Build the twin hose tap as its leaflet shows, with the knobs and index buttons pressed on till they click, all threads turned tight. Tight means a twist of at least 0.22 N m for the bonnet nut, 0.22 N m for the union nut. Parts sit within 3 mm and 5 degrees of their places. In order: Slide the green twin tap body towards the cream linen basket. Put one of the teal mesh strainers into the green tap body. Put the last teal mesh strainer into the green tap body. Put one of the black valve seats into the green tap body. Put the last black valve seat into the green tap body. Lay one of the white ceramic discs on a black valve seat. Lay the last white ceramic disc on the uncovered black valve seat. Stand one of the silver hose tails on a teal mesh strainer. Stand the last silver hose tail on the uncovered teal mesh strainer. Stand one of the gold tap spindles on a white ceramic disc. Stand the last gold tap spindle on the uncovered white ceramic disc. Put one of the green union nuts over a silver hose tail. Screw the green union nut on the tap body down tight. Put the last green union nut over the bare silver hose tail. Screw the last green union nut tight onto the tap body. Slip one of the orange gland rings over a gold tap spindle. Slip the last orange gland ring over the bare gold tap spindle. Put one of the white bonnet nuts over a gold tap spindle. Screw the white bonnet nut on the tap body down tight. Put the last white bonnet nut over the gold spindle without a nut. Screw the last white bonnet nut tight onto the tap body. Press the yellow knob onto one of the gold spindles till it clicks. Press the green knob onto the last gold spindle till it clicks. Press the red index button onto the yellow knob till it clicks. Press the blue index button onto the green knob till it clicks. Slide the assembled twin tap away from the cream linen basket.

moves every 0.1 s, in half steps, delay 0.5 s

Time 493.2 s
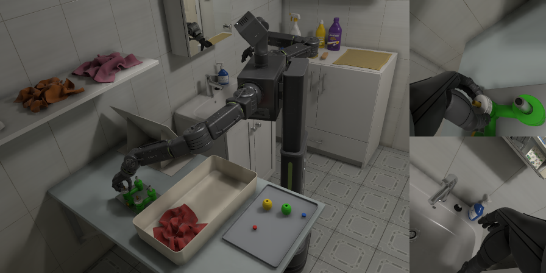C533 R550699765500600500433500575081t513490603i518589604m503590605r489590602l476588586e631665712 L384736533503600499597497477030t513481604i520439605m505438605r492466550l482467545e475667516

L502498500
Lm500508497r500499499l500499500
L502496500502492500500t500491498i499504499m500504499
L500496502502482500500t500501500i500499500m500500501r500501500l500501500
L500496500500458500500m500499500r500501501l500501500
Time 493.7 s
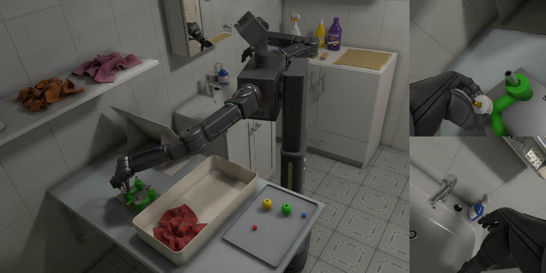C533 R550699765500600500433500575081t513490603i518589604m503590605r489590602l476588586e631665712 L384736533500600500575499434030t513482604i520440605m505440605r492466548l482466543e470672520

L502496500500430500500t500501500i500498500m500498500
L504498500500410500500t501501500i500498500m500497500
L504498502500400502500t501503500i500497500m500496500
L502496504502396502500i500497500
L500496502500390502500t500503500i500498500r500500501l501500501
L498496500500380502500t499501500r500500503l501502502
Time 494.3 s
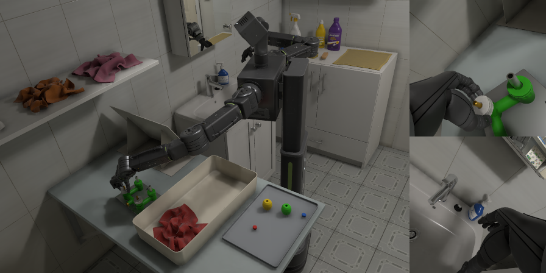C533 R550699765500600500433500575081t513490603i518589604m503590605r489590602l476588586e631665712 L384735533501600500581499442033t513484605i520438605m505439606r492466548l482466543e472671519

L496496498498370504500r500501503l500501504
L498496498498364504500m501500500r500500505
L500498498496380502500l500500502e436490567
L502498500496422500500l501500501
L502496498496462500500r500500502l500499502
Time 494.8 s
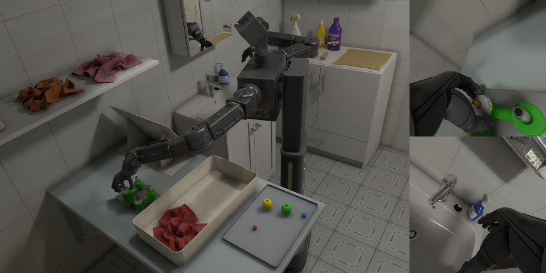C533 R550699765500600500433500575081t513490603i518589604m503590605r489590602l476588586e631665712 L384735533502600501600498508040t514487605i520435605m505434605r492466548l482466543e475667515

Ll500499502
Ll500500502
hold
Lt500497500i500502500m500502500
L502500500500504500500t500495500i500505500m500505500
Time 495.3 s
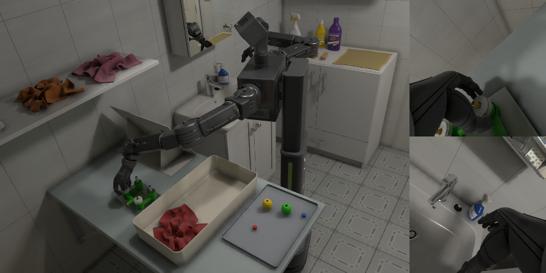C533 R550699765500600500433500575081t513490603i518589604m503590605r489590602l476588586e631665712 L384735533500600501560499580041t513488605i520434605m506434605r492466554l482468548e465666525

L502502498500506500500t500495500m500505500
L502502498500508500500t500495500i500504500m500505500
L502500498500510500500t499500500i500504500m499500500
L502500498500514500500t500497499i500501500m500502499
L502500498500520500500t500489498i499503499m500505498r500500499l500500499
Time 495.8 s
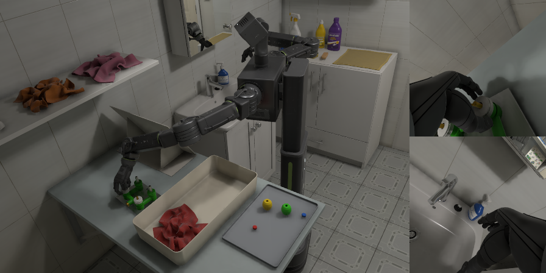C533 R550699765500600500433500575081t513490603i518589604m503590605r489590602l476588586e631666712 L384735533500600500556500583040t513487605i520435605m506435605r492466556l482467550e464666527

L502500500500548500500t501482496i499507499m500509498r500500497l501500498
L502500500500578500500t500480495i499509498m500509497
L502500498502602500500t500480495i499509498m500510497l501500498
L502500498502612500500i499509498r500500498l500500498
L502500498502616500500r500500498l500500498
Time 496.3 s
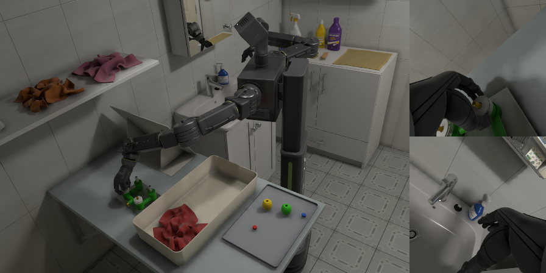C533 R550699765500600500433500575081t513490603i518589604m503590605r489590602l476588586e631666712 L384735533500600500561500580033t513484605i520439605m505438605r492466556l482467550e465666526

L502500500502614500500r499500498l500500498
L502498498502612502500r499500498l500500498
L500498498502608502500
L500498498502608502500r500499498l500499498
L500498498502612502500e454526547
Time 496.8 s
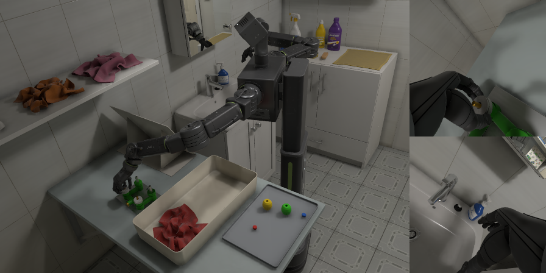C533 R550699765500600500433500575081t513490603i518589604m503590605r489590602l476588586e631666712 L384736533501600500593499537030t513482604i520440605m506439605r492466552l483467547e473667518

L500498500504592504500
L500498502506558505500
L500498502504526502500r500499499l500499499
hold
hold
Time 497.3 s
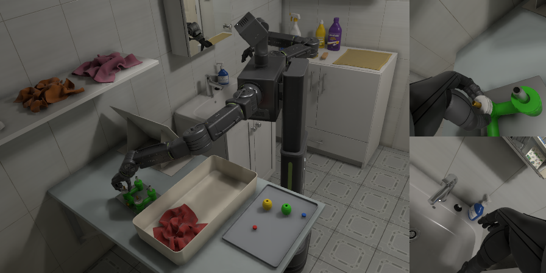C533 R550699765500600500433500575081t513490603i518589604m503590605r489590602l476588586e631666712 L384736533502600499591497459030t514482604i520440605m506439605r492466549l482467544e474669517

hold
L502498502500488500500t499486497i499506499m500507499r500499499
L502498502500474500500t500496500i500502500m500502500r500499500
L500498500500442500500t500501500i500499500m500499500r500501500
L500498498498414500500i500498500m500498500r500501500
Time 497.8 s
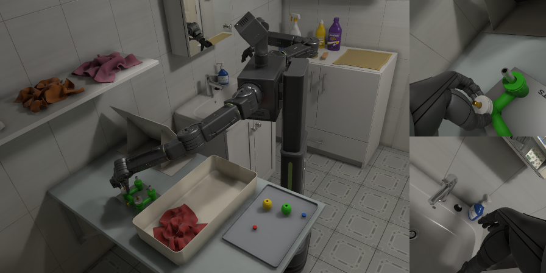C533 R550699765500600500433500575081t513490603i518589604m503590605r489590602l476588586e631665712 L384736533500600500567500425030t514482605i520440605m506440605r492465548l482465543e468673523

L502498500500396502500t501501500i500497500m500498500
L504498502502392502500t501502500i500497500m500498500
L502496504502390504500t501504500i500497500m500497500
L500496502502384504500e489484507
L498496500500378504500t500502500m500498499
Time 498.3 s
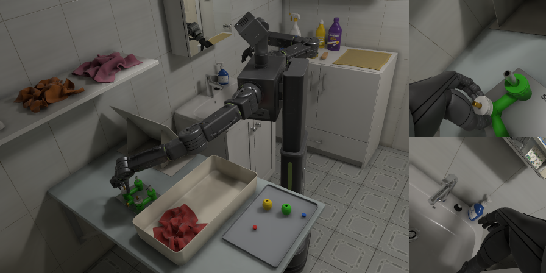C533 R550699765500600500433500575081t513490603i518589604m503590605r489590602l476588586e631665712 L384736533501600499576499435032t513484605i520440605m506439605r492464547l482465543e470671520

L496494498498376504500m500499500r500500501
Re500500502 L498496498498374502500t499500500r500502502l500500502e443492558
L498496498498374502500r500501505l501502503
L500496498496400502500t499499500l500502505
L502498498496438500500r500500503l500501503
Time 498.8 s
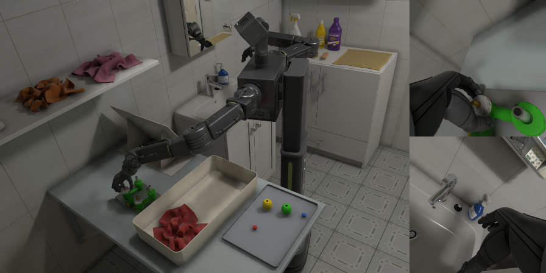C533 R550699765500600500433500575081t513490603i518589604m503590605r489590602l476588586e631665712 L384736533502600500600498507040t514488605i520435605m506435606r492465547l482465543e475667516

Lr500500502
Lr500500502l500500501
L504498500
Lr500500502l500500501
L502498500t499496500i500503500m499504500l501500502
